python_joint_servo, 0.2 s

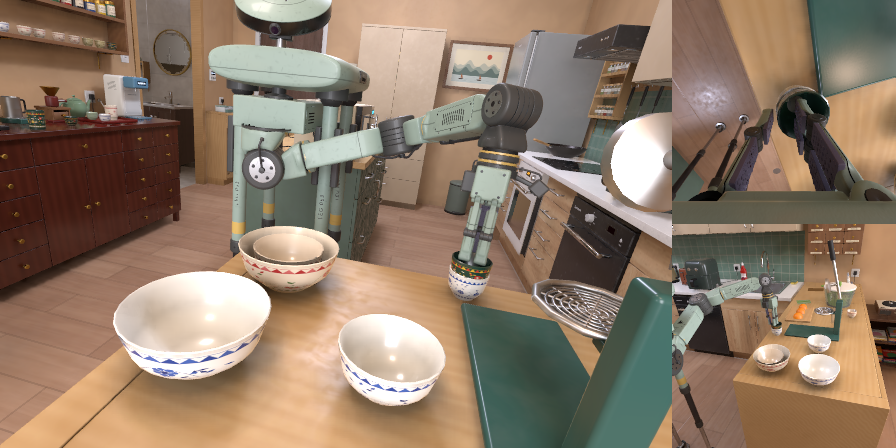R joints -103 108 81 73 70 98 -49, 508 521 960, 12 -3 -99, 96 -25 13, 27. Torso joints 575. Camera 1152 391 1198, -92 -18 -34, -23 97 10
arm.servo_j([-1.798, 1.888, 1.415, 1.269, 1.225, 1.709, -0.857])
arm.gripper.move(0.027)
torso.move(0.575)

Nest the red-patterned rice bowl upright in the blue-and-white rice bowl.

arm.servo_j([-1.797, 1.891, 1.413, 1.265, 1.223, 1.713, -0.855])
